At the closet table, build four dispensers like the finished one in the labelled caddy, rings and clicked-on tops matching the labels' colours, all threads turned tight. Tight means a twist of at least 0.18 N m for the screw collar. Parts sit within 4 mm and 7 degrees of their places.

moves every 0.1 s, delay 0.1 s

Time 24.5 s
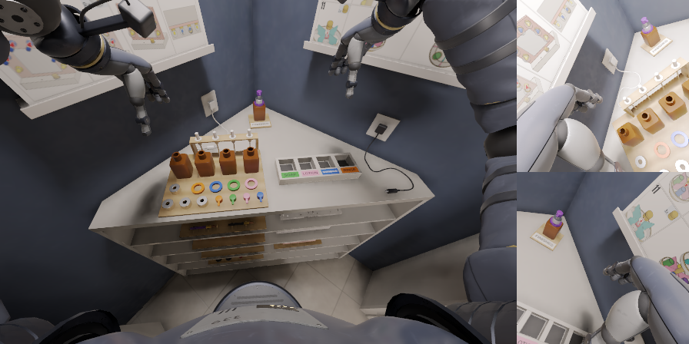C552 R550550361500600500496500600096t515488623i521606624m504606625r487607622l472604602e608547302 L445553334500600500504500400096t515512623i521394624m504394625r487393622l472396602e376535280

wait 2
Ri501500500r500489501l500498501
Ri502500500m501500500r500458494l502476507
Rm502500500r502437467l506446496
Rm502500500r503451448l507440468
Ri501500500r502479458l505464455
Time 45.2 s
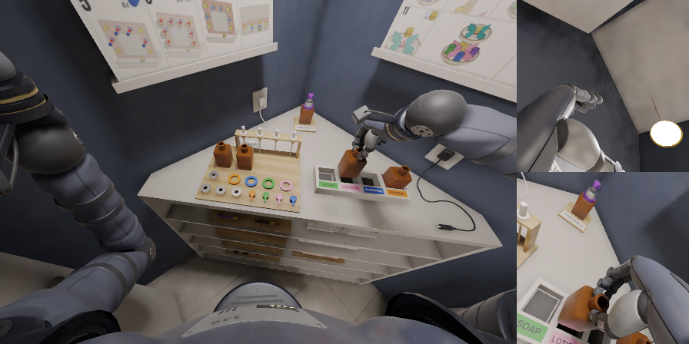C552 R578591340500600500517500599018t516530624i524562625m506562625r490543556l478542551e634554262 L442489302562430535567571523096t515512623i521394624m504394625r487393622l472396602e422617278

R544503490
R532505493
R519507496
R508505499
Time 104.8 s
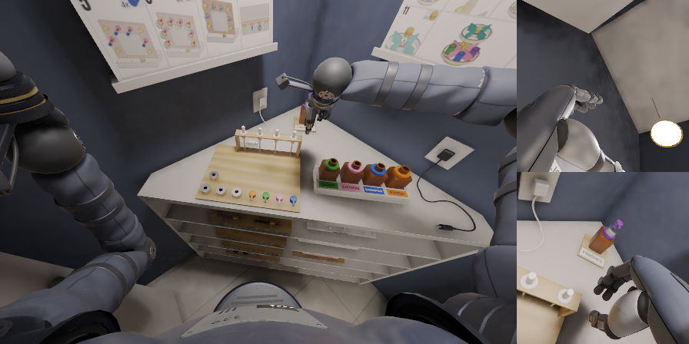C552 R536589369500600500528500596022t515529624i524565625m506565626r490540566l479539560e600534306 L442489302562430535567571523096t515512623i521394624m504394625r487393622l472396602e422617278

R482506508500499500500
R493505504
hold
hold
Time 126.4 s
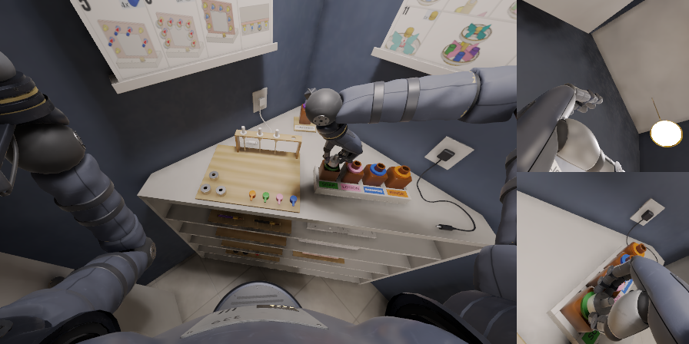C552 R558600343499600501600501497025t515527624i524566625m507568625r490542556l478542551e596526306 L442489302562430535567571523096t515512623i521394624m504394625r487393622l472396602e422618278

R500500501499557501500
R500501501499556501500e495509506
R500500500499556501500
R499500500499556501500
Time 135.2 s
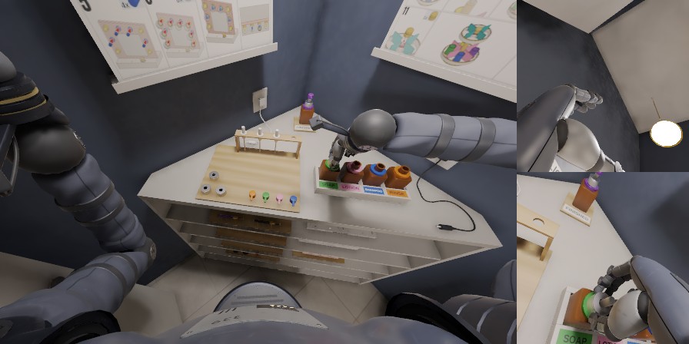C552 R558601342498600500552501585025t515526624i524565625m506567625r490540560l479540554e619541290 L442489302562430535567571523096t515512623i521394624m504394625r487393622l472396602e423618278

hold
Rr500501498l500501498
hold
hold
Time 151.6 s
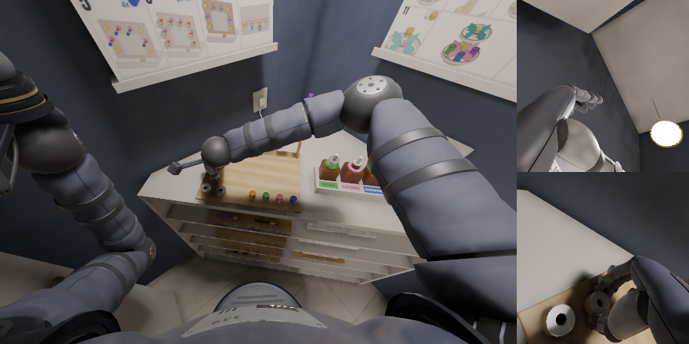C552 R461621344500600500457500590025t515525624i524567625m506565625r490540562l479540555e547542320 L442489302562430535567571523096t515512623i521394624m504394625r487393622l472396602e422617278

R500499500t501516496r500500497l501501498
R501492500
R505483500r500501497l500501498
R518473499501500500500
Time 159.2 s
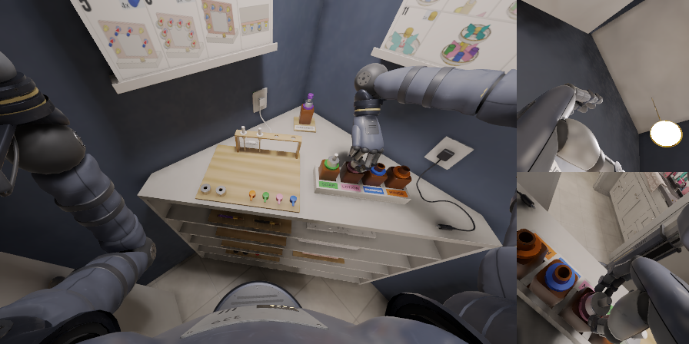C552 R576600340500600501523501403031t514523624i524569625m506568625r490543556l478542551e607532300 L442489302562430535567571523096t515512623i521394624m504394625r487393622l472396602e422618278

R499499500500444499500
R500499499500444499500t500499500e499491498
R500500499500444499500
R500500499500444499500m500502500r500498502l500499502
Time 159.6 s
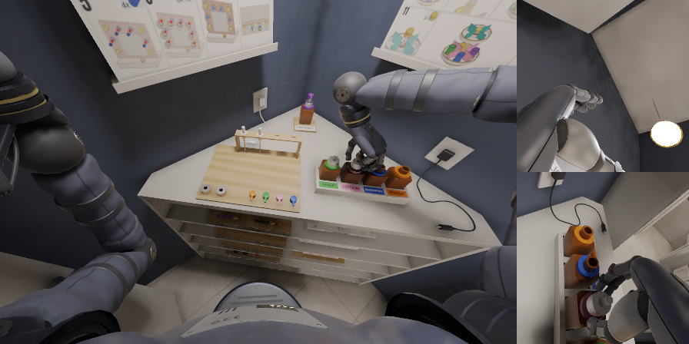C552 R576600340500600501587500451036t514520624i524572625m506571625r490543556l478542551e607529300 L442489302562430535567571523096t515512623i521394624m504394625r487393622l472396602e423618278

R500500500499445500500t501500500i500501500r500497504l500499503e517492482
R500499500499445499500m500502500r500498507l501498505
R500499499500444499500l500499503
R500500499500444500500r500499503l501498503
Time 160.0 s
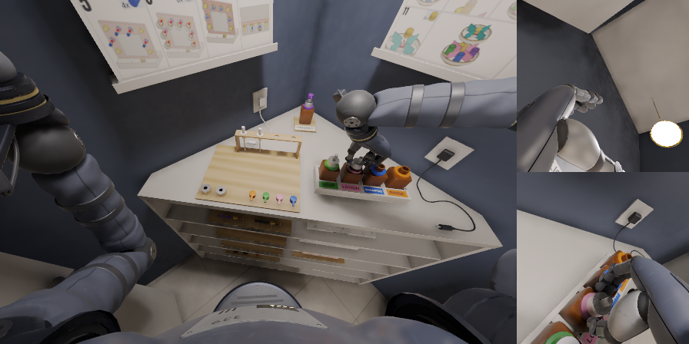C552 R575600340500600501595500531038t515520624i524572625m506573625r490540562l478540556e616527290 L442489302562430535567571523096t515512623i521394624m504394625r487393622l472396602e423618278

R500500499500445500500i500501500r500500502l501499503e538522457
R501500500500445500500r500500502e539532450
R502500500500445500500r500500502l500500502
R502500500501447499500
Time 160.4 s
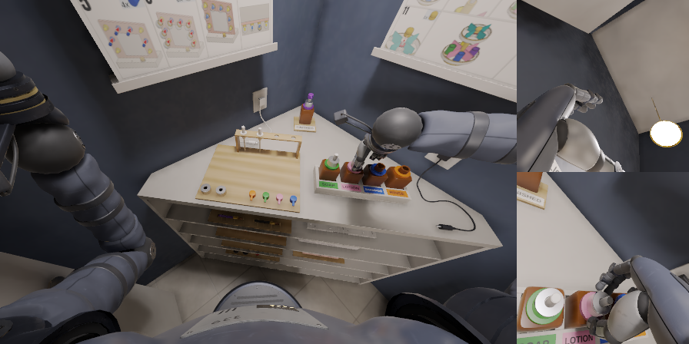C552 R575600340500600500542500591038t515520624i524573625m506573625r490540565l479539559e630538270 L442489302562430535567571523096t515512623i521394624m504394625r487393622l472396602e422617278

R501499500501451500500r500500501
R500499500500455500500t500504500i500496500m500495500
R501500501500458500500
R502501501500460500500t500504500i500496500m500495500
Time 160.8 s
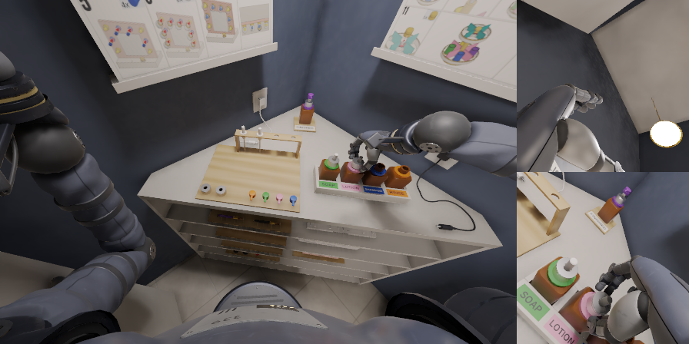C552 R575600339501600501475500597032t515523624i524570625m506570625r490540566l479539560e636546256 L442489302562430535567571523096t515512623i521394624m504394625r487393622l472396602e422617278

R501500501500472501500t500504500i500496500m500495500
R500499501500488501500m500499500
Rt500499500i500499500
Rt500506499i499499500m500496499r500500499
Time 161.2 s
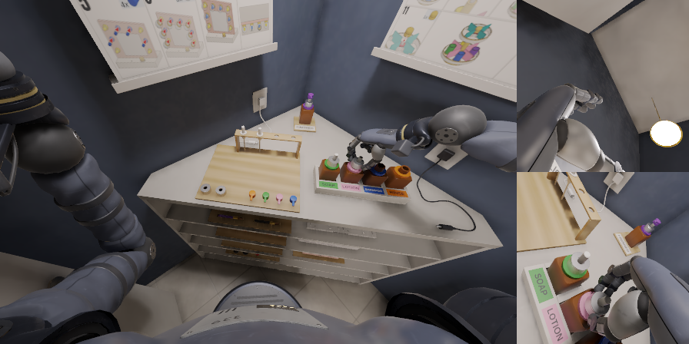C552 R576600340500600501451499587029t515524624i524568625m506568626r490540566l479539560e636547255 L442489302562430535567571523096t515512623i521394624m504394625r487393622l472396602e422617278

Rt501513497i499495499m500492497r500500497l500500498
R501500500500501500500t502520494i499491498m499490496l501500497
R501500500500504500500r500500497
R500500499500515500500t501519495i499491498m500489497r500500497l501501497
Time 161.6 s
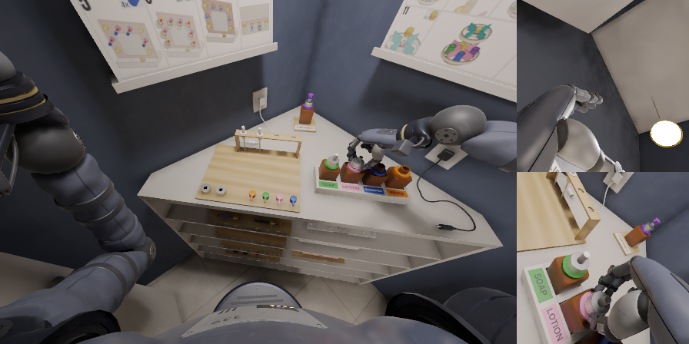C552 R576600340500600501454499589025t516527624i524568625m506567625r490540563l479539557e636547255 L442489302562430535567571523096t515512623i521394624m504394625r487393622l472396602e422617278

R499500499500529500500m500489496r500500497
R499500500500539500500r500500497l500500498
R499500500500544500500r500500497l500500498
R499500500500547500500
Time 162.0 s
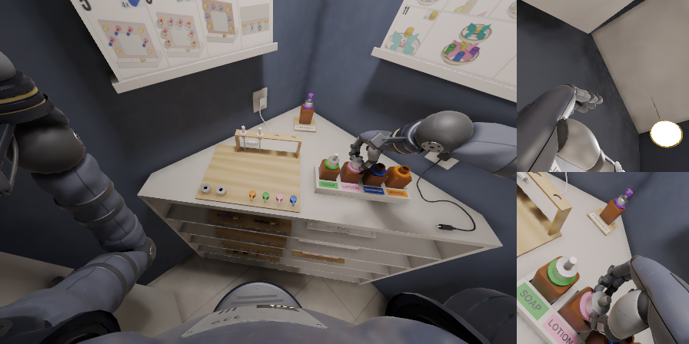C552 R576600340500600500503499600025t515527624i524567625m506567625r490540559l479540554e635544260 L442489302562430535567571523096t515512623i521394624m504394625r487393622l472396602e422617278

R499500501500551501500r500501498l500501498
R499500501500555501500
R500500501500557500500
R500500501500557500500r499501499l500501499
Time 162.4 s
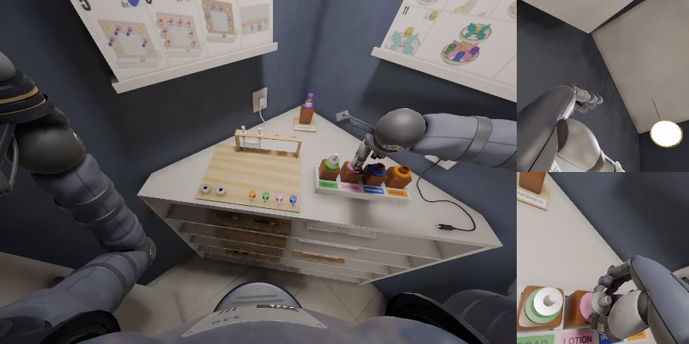C552 R576600340500600501573499568025t514526624i524567625m506566625r490541557l478541552e626538280 L442489302562430535567571523096t515512623i521394624m504394625r487393622l472396602e422617278

R499501500499557500500e466486544
R499501500499557500500e464477537
R500500500499557500500r500502499e466476529
R500500500499557501500e471483522
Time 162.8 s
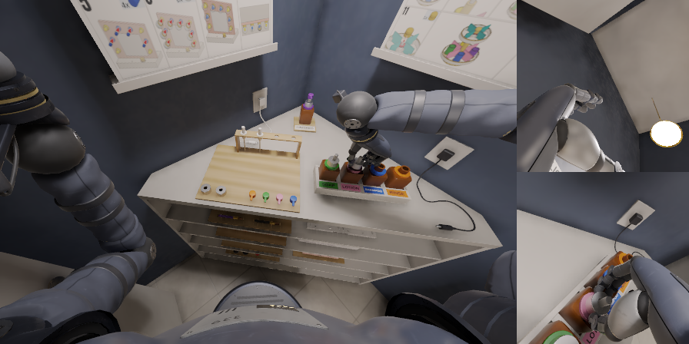C552 R576600340501600501600500492025t514526624i524567625m506566625r490542556l478542551e611531296 L442489302562430535567571523096t515512623i521394624m504394625r487393622l472396602e423618278

R500500501500558501500e479492516
R501500501500558501500
R501500500500557501500e495506506
R501500500500556501500
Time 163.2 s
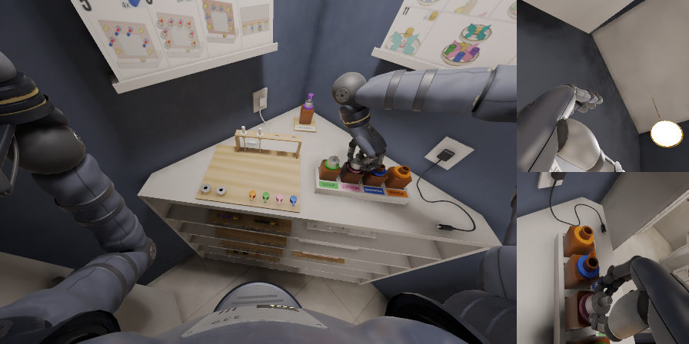C552 R576600340501600501560500420025t514526624i524567625m506566625r490543556l478542551e605530301 L442489302562430535567571523096t515512623i521394624m504394625r487393622l472396602e422618278

R500500500500556501500
R500500500501557501500t503518495m500490497
R501500500501541501500t502509498i499496499m500495499e512503491
R501500500500516501500t500499500i500501500m499500500
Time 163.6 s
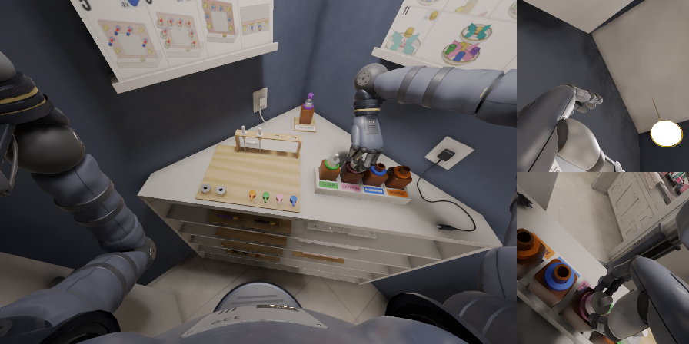C552 R575600340500600501490501401026t514526624i524567625m506567626r490543556l478542551e609533299 L442489302562430535567571523096t515512623i521394624m504394625r487393622l472396602e422618278

R500500500500488500500t500498500i500502500m500501500
R499501501500465500500t500498500i500503500m500503500
R499500501500453499500t500497500i500504500m500504500
R499500500500449499500t500496500i500504500m500505499r500499502l500499501
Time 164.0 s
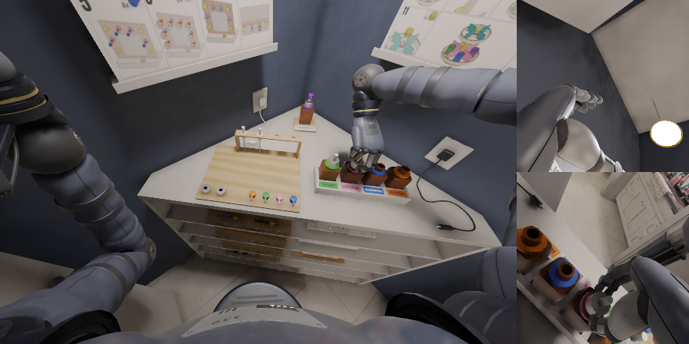C552 R576600340500600501529501404032t514523624i524570625m506570626r490543556l478542551e606532301 L442489302562430535567571523096t515512623i521394624m504394625r487393622l472396602e423618278

R500499499500449500500r500497504l501497503e496490500
R500500499500449500500t501499500r500498506l501498505
R500500499500449499500r500499504l500499503
R500500499500450499500l500500502
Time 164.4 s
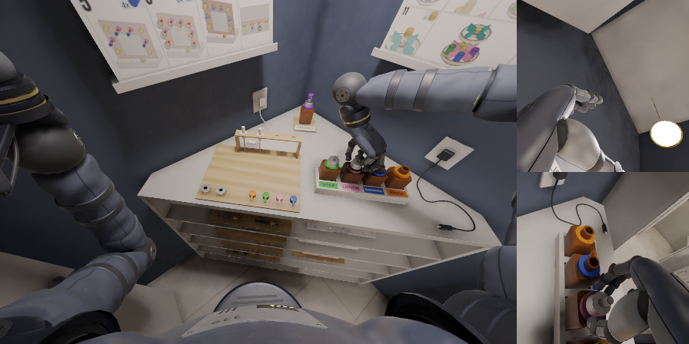C552 R576600340500600501587500451038t515520624i524573625m506574625r490540562l478539556e606529300 L442489302562430535567571523096t515512623i521394624m504394625r487393622l472396602e423618278

R500499500500450500500r500500502l500500502e513492485
R500500499500450500500
R500500499500450499500r500500502l501500502
R500500499500449499500r500500502l501500502
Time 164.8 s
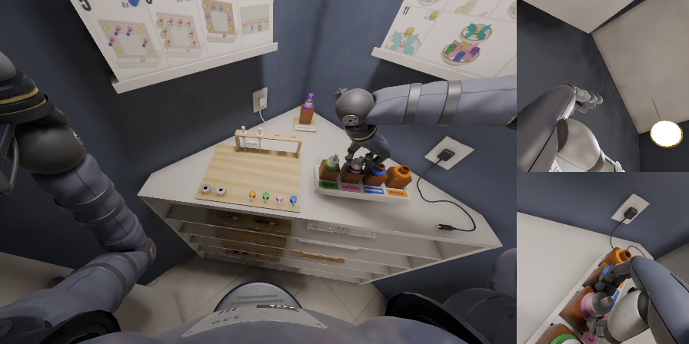C552 R576600340500600501597500523038t515521624i524573625m506574625r490540564l478539558e614527292 L442489302562430535567571523096t515512623i521394624m504394625r487393622l472396602e422618278

R500500500500449500500r500500502
R500500499500450500500l500500501e537528458
R501500499500450500500r500500501
R502500500500450499500
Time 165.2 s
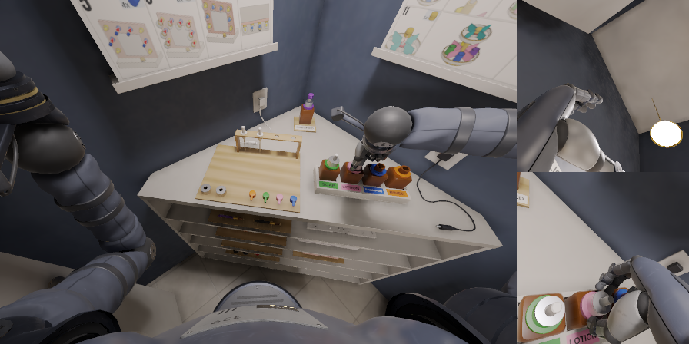C552 R575600339500600500556500583038t515521624i524573625m506574625r490540566l479539559e628536275 L442489302562430535567571523096t515512623i521394624m504394625r487393622l472396602e422618278

R501499500501450500500
R501500500500452500500
R501500501500455500500t500505500i500495500m500496500
R501500501500458500500
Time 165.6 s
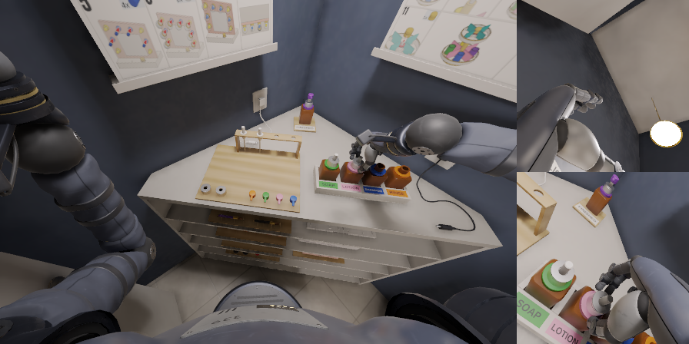C552 R575600340501600500488500599036t515522624i524572625m506573625r490540566l479539559e635545258 L442489302562430535567571523096t515512623i521394624m504394625r487393622l472396602e422618278

R501500501500461501500i500495500m500496500
R501499501501474501500t500504500i500495500m500496500
Rt500499500i500499500m500496500
R501500500500498500500t500501500i500499500m500501501
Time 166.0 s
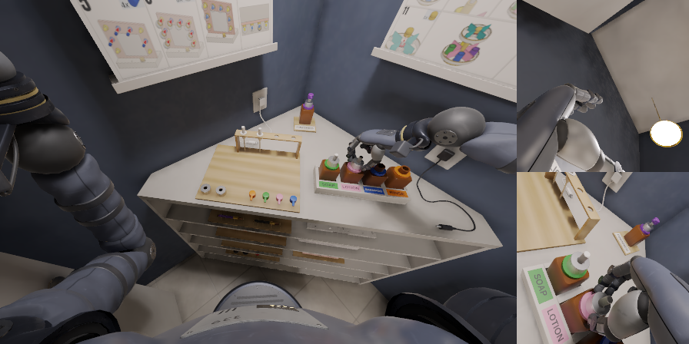C552 R576600340500600502452499587029t515524625i524568626m506568625r490540566l479539559e636547255 L442489302562430535567571523096t515512623i521394624m504394625r487393622l472396602e422618278

Rt500508498i499496499m500499499r500500499
Rt500515496i499492498m500496498r500500497l501500497
Rt500515497m500494498
Rt500514497i499491498m500493498r500500497
